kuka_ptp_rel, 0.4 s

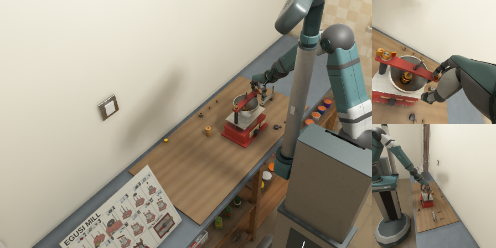R joints -69 24 120 -1 0, 230 498 245, 0 0 -100, 35 94 0, 40, tips 16 8 124, 15 83 125, 6 43 74. Torso joints 739. Base. Camera -890 -193 1378, 48 52 -71, 67 -74 -8

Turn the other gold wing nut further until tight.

PTP_REL {A1 0.20, A2 0.74, A3 -1.39, A4 0.63, A5 -0.16}
GRIP(41.5)
SET_index({index_x 0.4, index_y 1.3, index_z 0.1})
